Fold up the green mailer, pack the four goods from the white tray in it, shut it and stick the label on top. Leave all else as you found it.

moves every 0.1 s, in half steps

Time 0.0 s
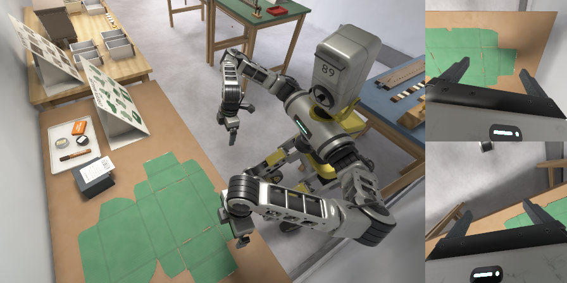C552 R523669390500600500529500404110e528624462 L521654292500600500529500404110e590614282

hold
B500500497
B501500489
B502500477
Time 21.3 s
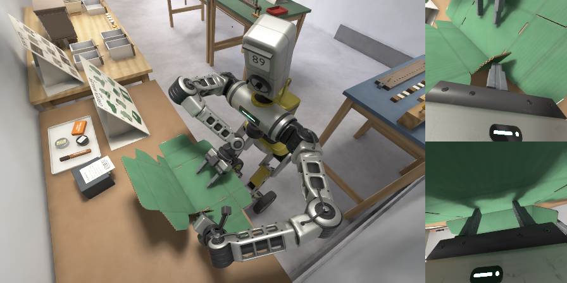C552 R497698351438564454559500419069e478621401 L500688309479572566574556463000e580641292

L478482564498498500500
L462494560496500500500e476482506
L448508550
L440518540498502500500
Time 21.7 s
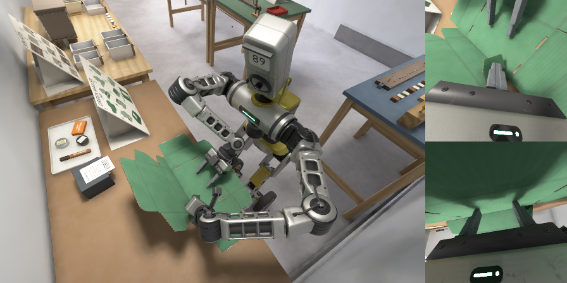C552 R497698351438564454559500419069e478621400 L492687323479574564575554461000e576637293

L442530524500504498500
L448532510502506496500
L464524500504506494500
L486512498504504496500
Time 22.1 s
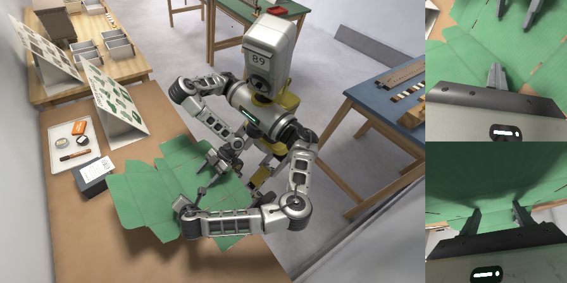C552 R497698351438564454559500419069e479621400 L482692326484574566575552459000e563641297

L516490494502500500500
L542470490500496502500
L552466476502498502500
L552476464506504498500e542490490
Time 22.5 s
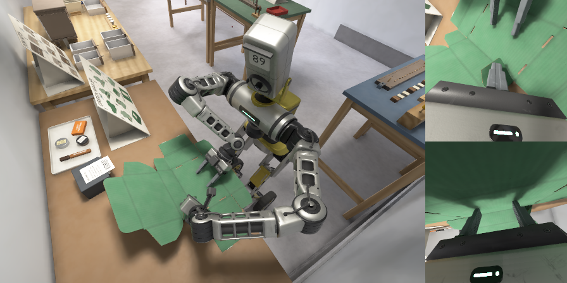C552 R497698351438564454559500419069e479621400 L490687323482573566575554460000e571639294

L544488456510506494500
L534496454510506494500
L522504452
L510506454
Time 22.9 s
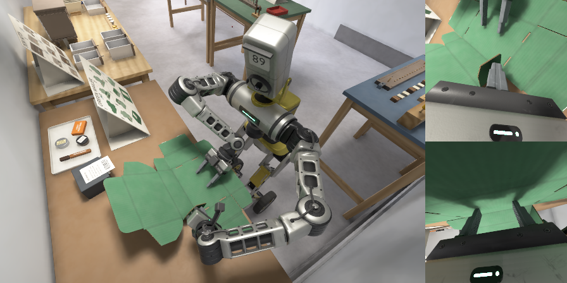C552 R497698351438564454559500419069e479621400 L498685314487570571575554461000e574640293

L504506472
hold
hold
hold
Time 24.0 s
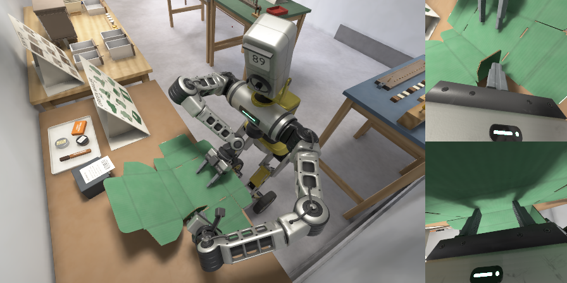C552 R497698351438564454559500419069e479621400 L498686310487570571575553461000e573641293

R500524506 L500500498
R500516506e494502498 L500492498e500486500
R500504504e494490498 L498480500e500474500
R500486502e496476498 L498468500e498464500
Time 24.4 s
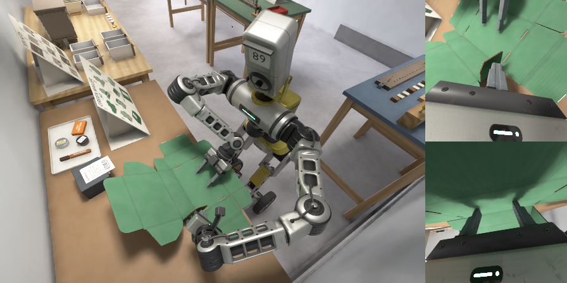C552 R497698351440566456559500420069e478619400 L498683310487570571575553461000e573638293

R500464500e496462500 L500458500e500460500
R502450502e498452504 L500448500e500454500
R500452502e498454504 L500452500e500456500
R500458500e498458502 L500458500e500458500
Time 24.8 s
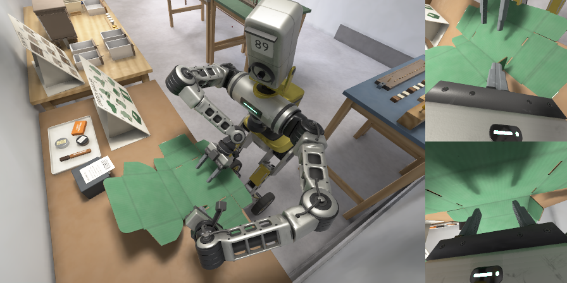C552 R497688351440567456559500419069e478610401 L498672310487570571575553461000e573629293

R500462500e500460500 L500460500e500460500
R500464500e500462498 L500464500e500462500
R500458500e500460500 L500458500e500458500
R500460500e500460500 L500460500e500458500
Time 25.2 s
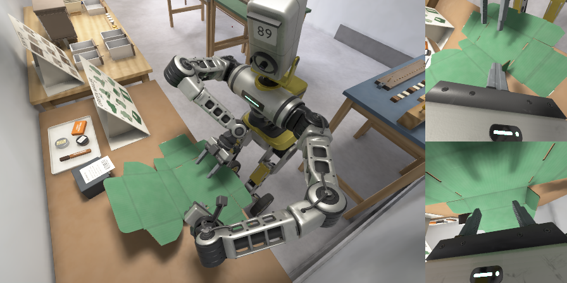C552 R497679351440567456559500419069e478601401 L498663310487570571575553461000e573620293

R500462500e500462498 L500462500e500462500
R500460500e500458500 L500460500e500460500
R500460500e500460500 L500460500e500460500
R500462500e500462500 L500462500e500460500
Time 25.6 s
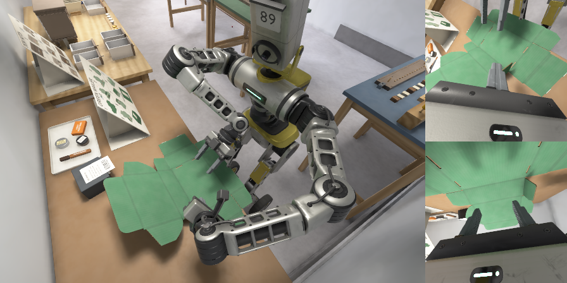C552 R497671351440567456559500419069e478592401 L498655310487570571575553461000e573611293

R500462500e500462500 L500464500e500462500
R500464500e500462500 L500462500e500462500
R500466500e500464498 L500464500e500464500
R500462500e500462498 L500462500e500462500
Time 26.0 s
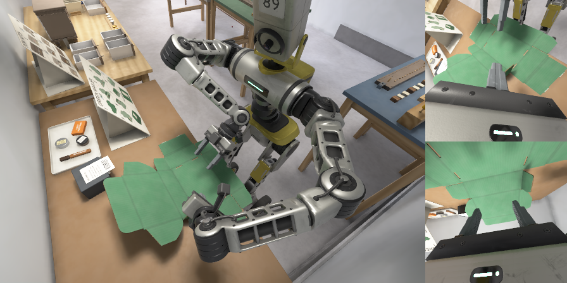C552 R497662351440567456559500419069e478584401 L498646310487570571575553461000e573603293

R500458500e500458500 L500460500e500460500
R500462500e500462498 L500464500e500460500
R500474500e502468494 L500474500e498464500
R500486500e502482494 L500486500e500478500
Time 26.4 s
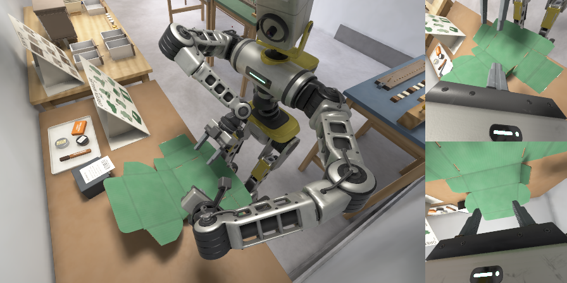C552 R497655351440567456559500419069e478576400 L498639310487570571575553461000e573594293

R500496500e500494498
hold
hold
hold
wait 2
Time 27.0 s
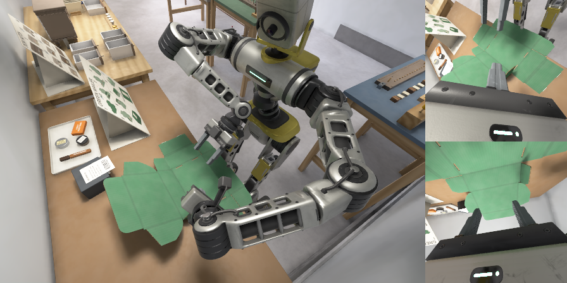C552 R497655351440567456559500419069e478575400 L498639310487570571575553461000e573593293

Le504520498
Le506538496
L500502500502500500500e502544496
Le502538498
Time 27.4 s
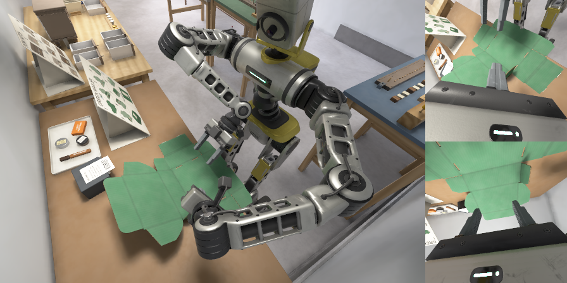C552 R497655351440567456559500419069e478575400 L498639310487569571575554461000e573600293

Re498502500 Le500538500
Le500540502
Le494536502
Le492538504
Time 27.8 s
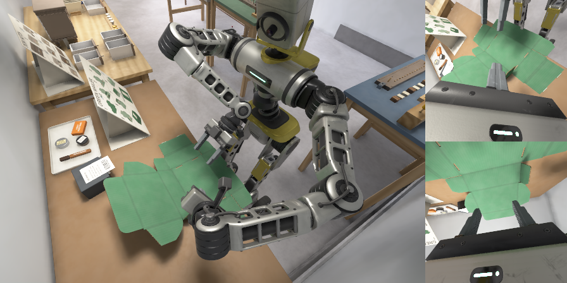C552 R497655351440567456559500419069e477576400 L498639310487569571575554461000e573608293

Le490540506
Le490540508
Le490540510
Le486536510
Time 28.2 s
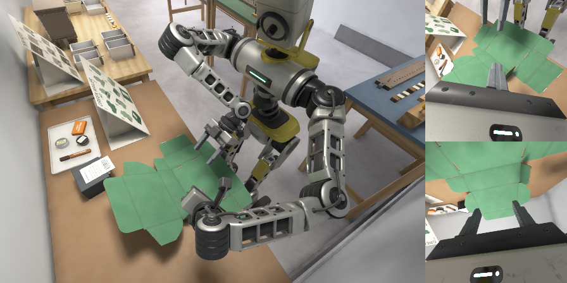C552 R497655351440567456559500419069e477575400 L498639310487569571575554461000e571616295

Le484536512
Le482536514
Le482534516
hold
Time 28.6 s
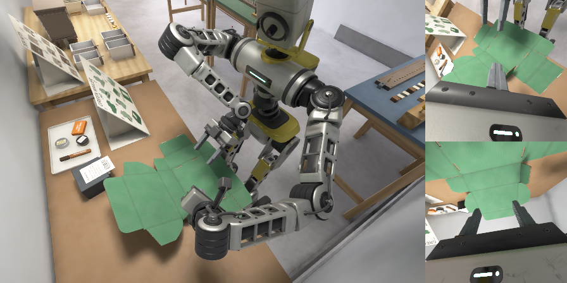C552 R497655351440567456559500419069e477575400 L498639310487569571575554461000e568624298

hold
hold
R490524504508502488500 L514538522502482502500e558530494
R480546508516504476500 L530576546508464504500e614560496
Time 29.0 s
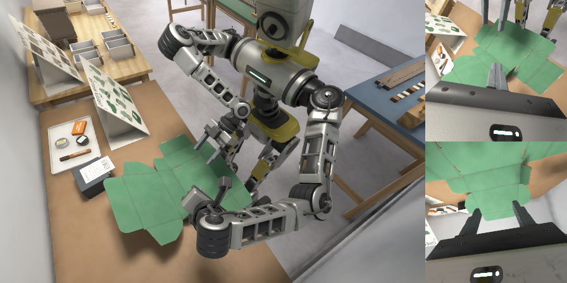C552 R496657352442570458559500419069e476576401 L498642311483569571576554465000e572627297

R474554510520504470500 L540592556510456504500
R474554512520502470500 L540590556510456504500
R474554512520502470500 L538590556510456504500
R476554510520502470500 L538590554512456504500
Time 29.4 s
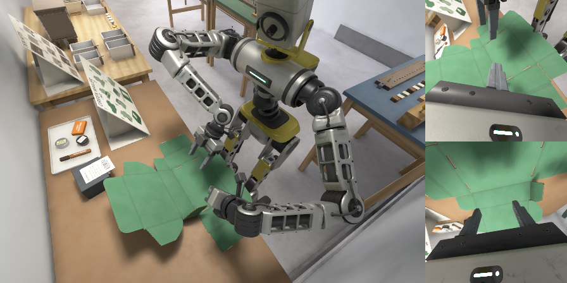C552 R491669354459586471557499418069e466583409 L507662323459563566581558495000e599638300

R476554510520502470500 L540590552512456504500
R476554512522502472500 L540588554510456504500
R478552512522502472500 L544580560512460504500
R478550510520504470500 L550570568518464504500
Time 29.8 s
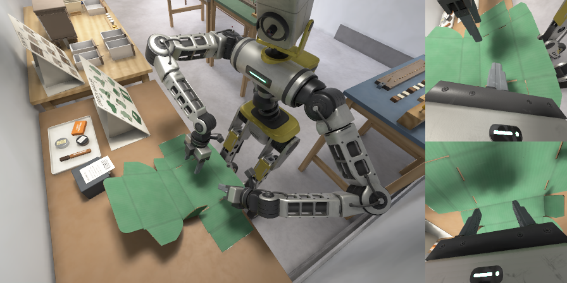C552 R486680356479597486555500417069e460591414 L516680335438557554577559525000e621639307

R478550510520504470500 L556556578522470504500
R480550510518502472500 L560544584526476502500
R486554508514502480500 L562538586528480502500
R490558506508500490500 L560538584526482502500
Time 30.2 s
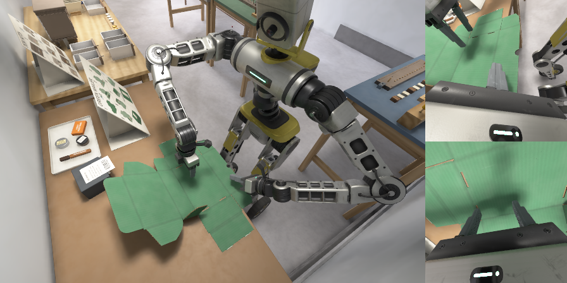C552 R482692359498600499553500415069e457601417 L529691353427546551568553550000e635637316

R494554502504500496500 L550538566510486506500e550522572
R498546500 L538538542490492510500
R500536500 L524540516466502514500
R500526500 L510536496454506516500
